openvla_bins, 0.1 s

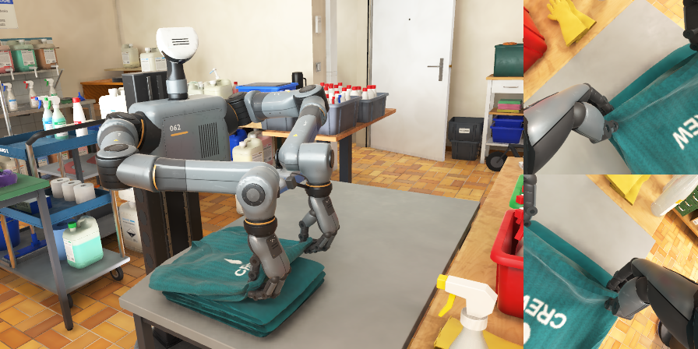R -8 228 912, -43 71 56, 70 65 -29, 6, tips 12 37 122, 24 58 124, 6 61 124, -13 56 122. L 109 172 1079, -44 70 56, -70 -66 28, 2, tips 19 -41 121, 25 -60 125, 6 -59 123, -13 -54 121. Base. Camera 597, -6 -95 -29

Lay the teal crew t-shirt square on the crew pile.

130 131 128 128 128 128 0 128 128 128 128 128 128 128 128 128 128 128 128 129 131 128 128 128 128 0 128 128 128 128 128 128 128 128 128 128 128 128 128 128 128
